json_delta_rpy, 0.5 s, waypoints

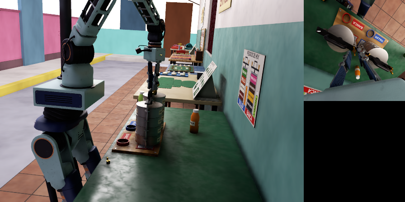R 333 187 281, 0 1 -100, -71 70 0, 24. Base. Camera 496 -1150 548, -12 96 -25, 99 13 5

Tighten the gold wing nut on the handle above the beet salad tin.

{"arm": {"position": {"x": -0.9, "y": 0.2, "z": -20.3}, "rotation": {"roll": -0.3, "pitch": 0.3, "yaw": -6.6}, "grip": 0.00}, "base": {"forward": -0.1, "left": 0.0, "turn_left": 0.0}}
